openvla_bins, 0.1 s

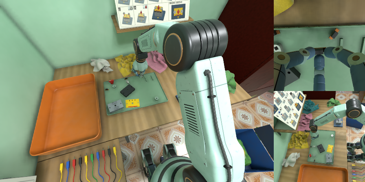R 19 -113 774, -2 49 87, 95 28 -13, 9, tips 0 -16 146, 14 10 147, -3 2 145. Base. Camera 633, 0 -56 -83

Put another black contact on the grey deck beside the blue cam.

145 134 116 130 127 127 0 128 128 128 128 128 128 128 128 128 128 128 128
